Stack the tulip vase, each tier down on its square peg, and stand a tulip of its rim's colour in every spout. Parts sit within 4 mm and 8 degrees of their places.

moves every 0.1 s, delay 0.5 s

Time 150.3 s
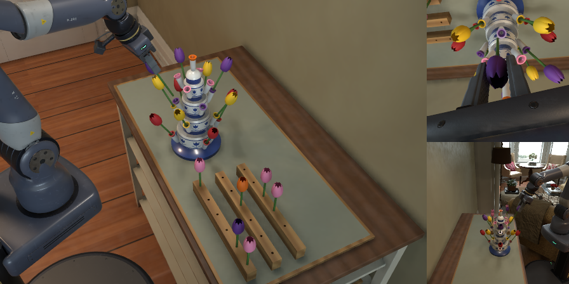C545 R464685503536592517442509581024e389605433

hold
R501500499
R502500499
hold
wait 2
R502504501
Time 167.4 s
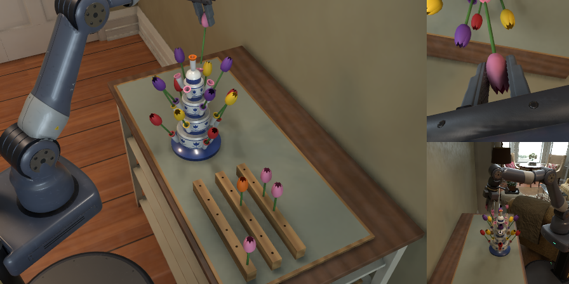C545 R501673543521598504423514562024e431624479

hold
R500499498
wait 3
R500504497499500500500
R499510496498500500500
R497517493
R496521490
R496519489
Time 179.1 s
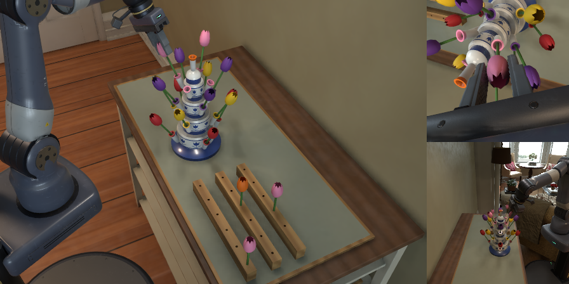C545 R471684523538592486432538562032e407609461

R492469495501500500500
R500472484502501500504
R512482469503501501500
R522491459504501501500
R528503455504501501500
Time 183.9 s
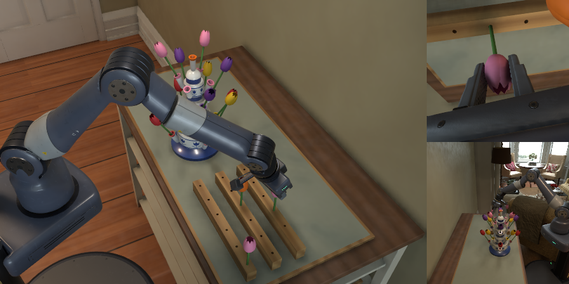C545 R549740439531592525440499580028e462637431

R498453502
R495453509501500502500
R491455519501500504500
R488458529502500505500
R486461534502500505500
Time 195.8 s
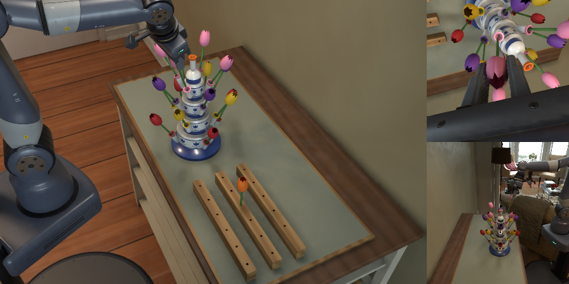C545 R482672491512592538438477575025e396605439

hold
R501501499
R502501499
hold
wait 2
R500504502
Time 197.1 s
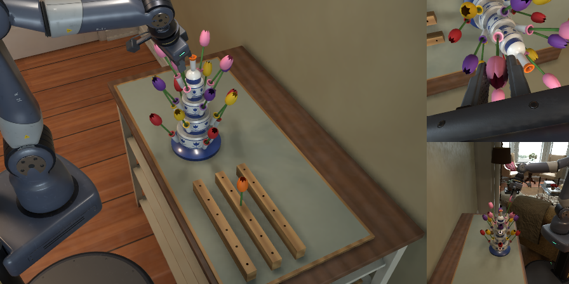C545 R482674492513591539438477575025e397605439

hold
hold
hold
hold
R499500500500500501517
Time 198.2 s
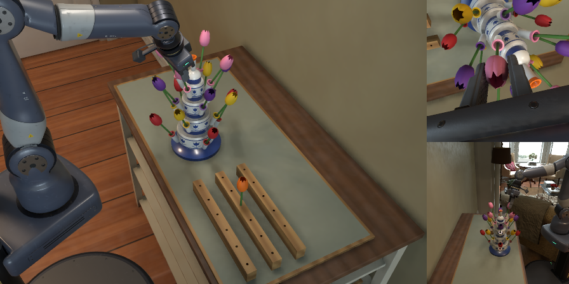C545 R484684497512592538438477575036e403605442

R498477489500500499500
R499470482500500499504
R503474475499500499500
R510487469498500499500
R519502462497500499500
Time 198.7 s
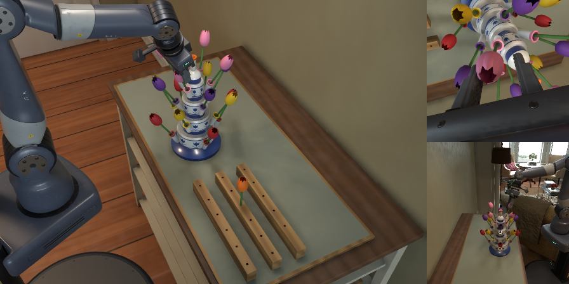C545 R484683496512592538438477575042e402605442

R524517461496501500500
R526527463496501499500
R526533466496501499500
R526536467496501498500
R526538469495501498500
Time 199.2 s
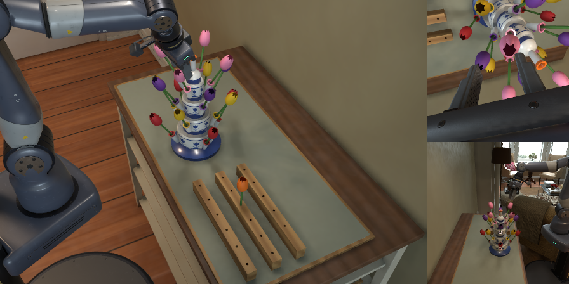C545 R486673484514592536438480576046e398605439

R525538470495500498500
R525538471495500498500
R524538471496501499500
R524538472496501499500
R524539473496501498500
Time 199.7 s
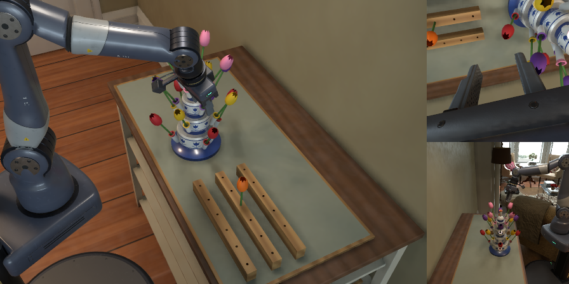C545 R502691464516594529439487578046e413607439

R523540475496501498500
R522542478496501499500
R519543485497500499500
R515542495498500499500
R509536502
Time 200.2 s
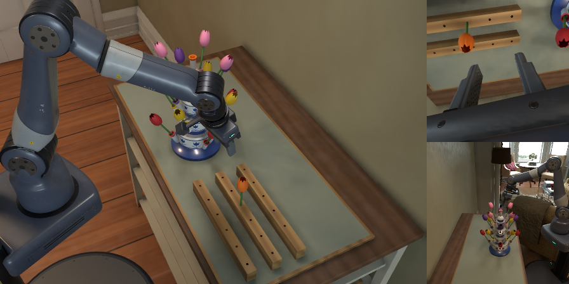C545 R514711450518596522439493579046e428612438

R506528504
R503517503
R501507502
hold
hold
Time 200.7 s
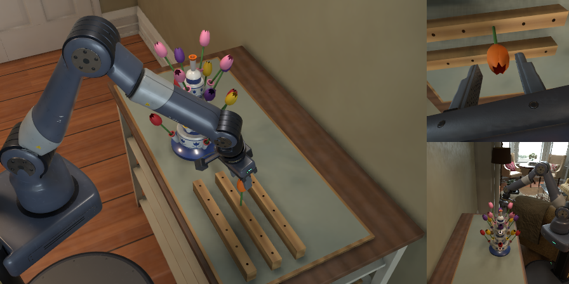C545 R524734442520597517439498579046e446622435

hold
hold
R499499500
R498499500
hold
hold
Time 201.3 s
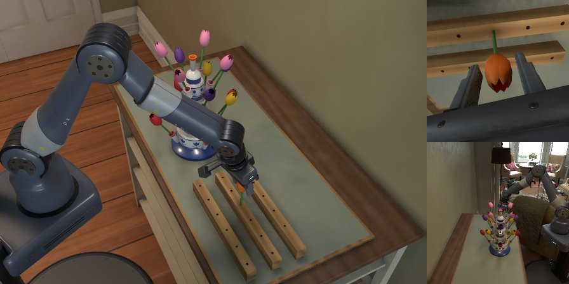C545 R526740443520596517440499580046e452626436

hold
R499499500500500500477
hold
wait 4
R499491500
R499475500
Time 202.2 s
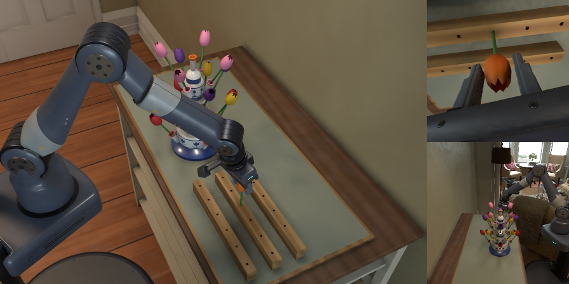C545 R525740443520596517440499580035e451626436

R499460501500500500497
R499451502
R496449507
R491451515
R487452522
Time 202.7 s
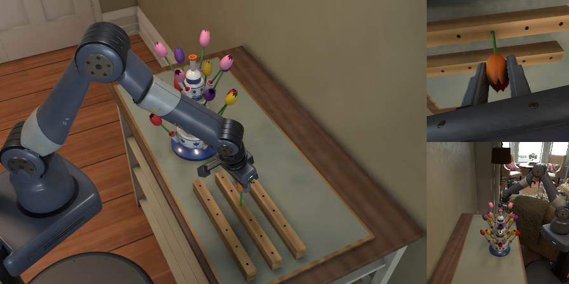C545 R525737443520596517440499580025e449624436

R484455525
R483455528
R483458528
R483458528
R482457529
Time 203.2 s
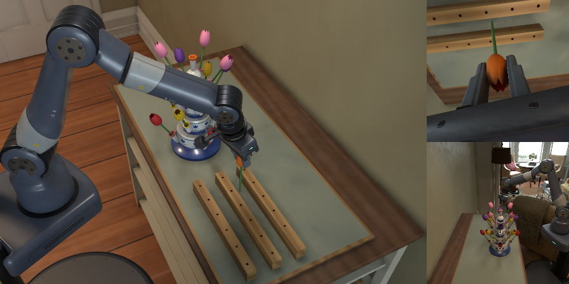C545 R523711448520596517440499580024e434615438

R483458529
R483457530
R484458530501500500500
R485458531
R486460532
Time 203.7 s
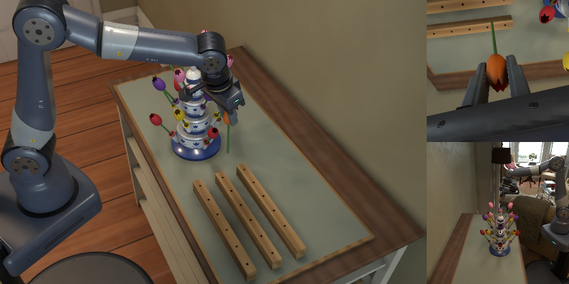C545 R514688463520597517439499580024e420609442

R486461534
R486464537
R486467540
R486472543
R485477545
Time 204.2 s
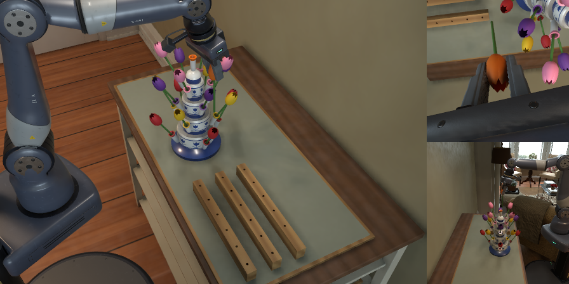C545 R506667478520596517440499580024e413607444

R484486544
R485496541
R489507531
R494517516
R497517505
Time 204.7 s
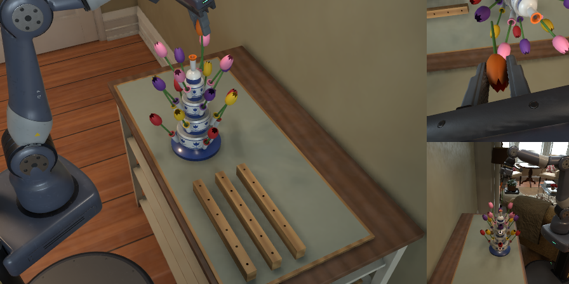C545 R497647501520596517439499580024e414608451

R499508501
hold
R500500499
hold
R499502499
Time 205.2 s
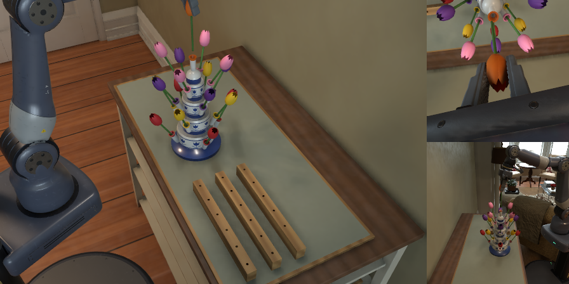C545 R492649517520597517439499580024e415609455

R499506500499500499500
R499513500
R500520500
R500523499
R500521499
R499514499
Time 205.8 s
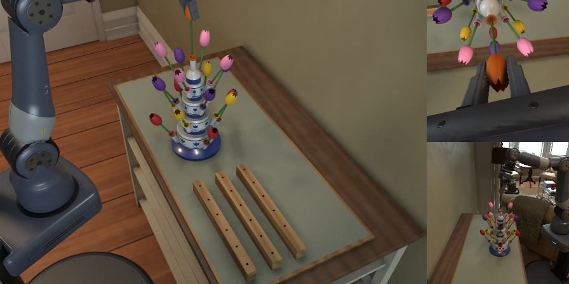C545 R491652517520596517439499580024e414609455

R499506499
hold
R500500499
hold
R500500499500500500518
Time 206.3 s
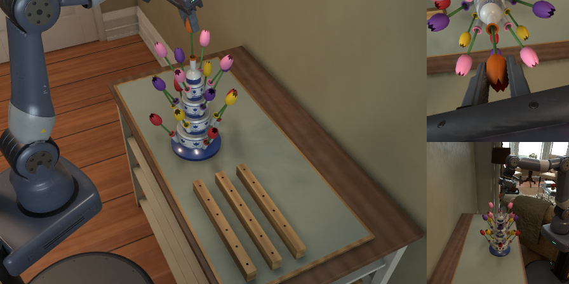C545 R491662518521596516439500580024e413609454

hold
hold
hold
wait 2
R498492498
R495479496
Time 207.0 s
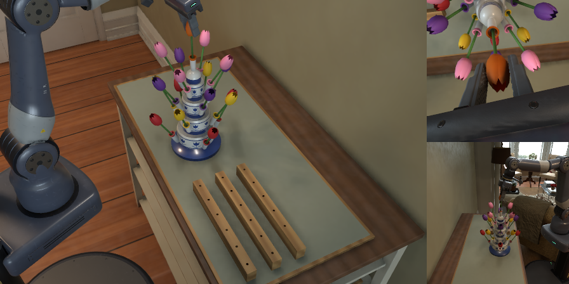C545 R491663518521596516439500580038e413609454

R490468495
R485464494
R479462494
R475464494
R474468495
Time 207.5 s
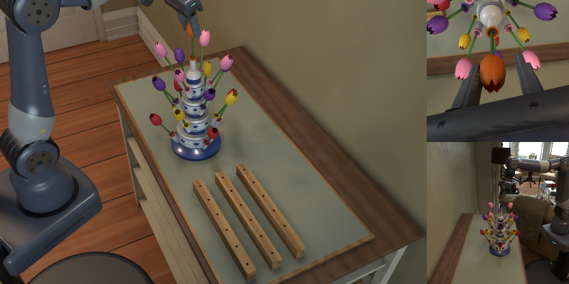C545 R491662517521596516439500580042e413608454

R475472496
R482480497
R492490498
hold
hold
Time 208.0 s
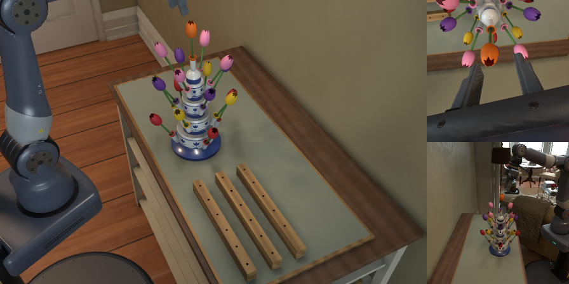C545 R480642514521596516439500579042e406606450

hold
hold
R500501499
R501501499
hold
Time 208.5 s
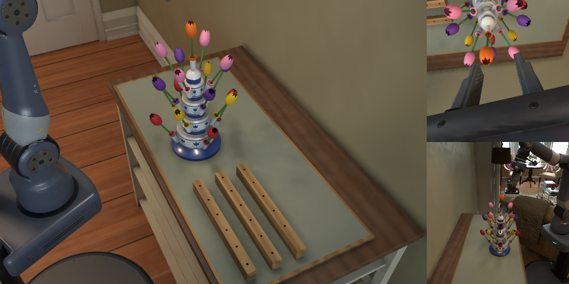C545 R474635513521596516439500579042e404606449

hold
hold
hold
hold
hold
hold
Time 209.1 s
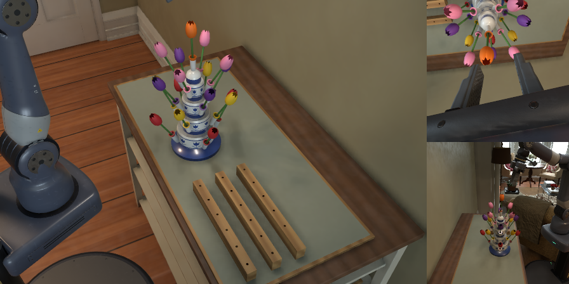C545 R475635513521596516439500579042e405606449

hold
hold
hold
hold
hold
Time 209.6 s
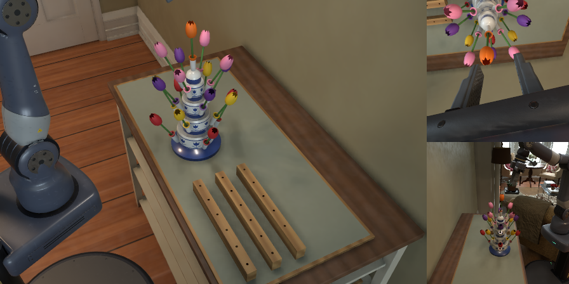C545 R475635513521596516439500579042e405606449

hold
hold
hold
hold
hold
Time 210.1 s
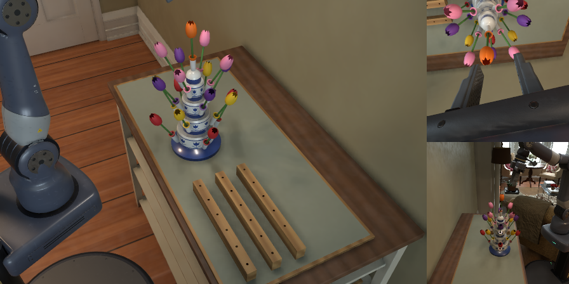C545 R475635513521596516439500579042e405606449

done
